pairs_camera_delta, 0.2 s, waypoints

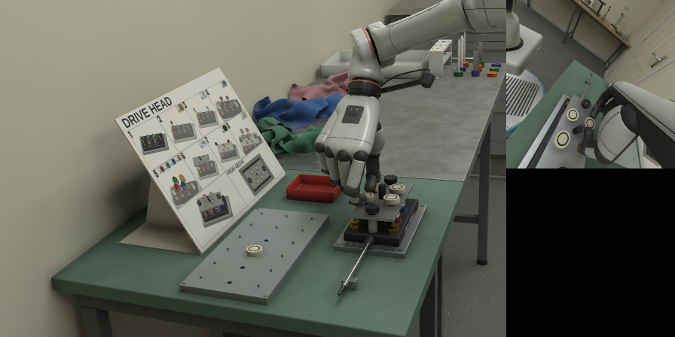R 211 59 1291, 12 91 40, -49 40 -77, 12, tips 24 42 155, 25 88 157, 9 64 89, -15 60 80, -31 59 72. Base. Camera 599, -9 -93 -35

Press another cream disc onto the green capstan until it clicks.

position x=-1 y=-4 z=-2 grip=+3 thumb thumb_x=+0 thumb_y=-1 thumb_z=+0 index index_x=+0 index_y=+1 index_z=+0 middle middle_x=+0 middle_y=+0 middle_z=+0 ring ring_x=+0 ring_y=+0 ring_z=+0 little little_x=+1 little_y=+0 little_z=+0 | base forward=+0 left=+0 turn_left=+0.0
